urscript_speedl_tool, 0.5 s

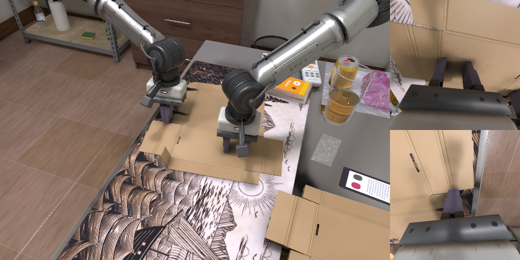R -79 587 661, -4 99 -17, -97 0 22, 0. L 101 589 546, 0 100 0, -97 0 23, 36. Base. Camera 605, 0 70 72, 100 0 0

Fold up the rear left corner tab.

speedl(in_tool([0.002, -0.003, -0.011, -0.01, 0.00, 0.00]), a=5) # right
rq_move(255) # right
speedl(in_tool([0.000, 0.000, 0.000, 0.00, 0.00, 0.00]), a=5) # left
rq_move(156) # left
set_base([0.000, 0.000, 0.000])
